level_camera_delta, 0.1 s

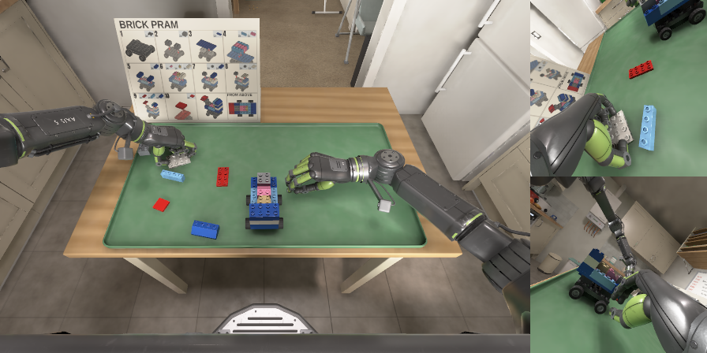R 75 534 336, -70 72 -1, -72 -70 -1, 12, tips 15 33 125, 24 60 125, 6 61 125, -10 40 66, -21 39 59. L -258 585 463, 1 100 0, -92 1 -40, 32, tips 16 -15 108, 15 -81 111, 6 -43 73, -10 -40 65, -22 -39 58. Base. Head 0 55. Camera 594, 0 82 57, 100 0 0

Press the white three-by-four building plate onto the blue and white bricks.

R496504499500500500499t500500499i500500501m500500500r500500500l500500500 L500494500500500500485t500494499i501509498m500500497r500500497l501500498 B500500500 E501500
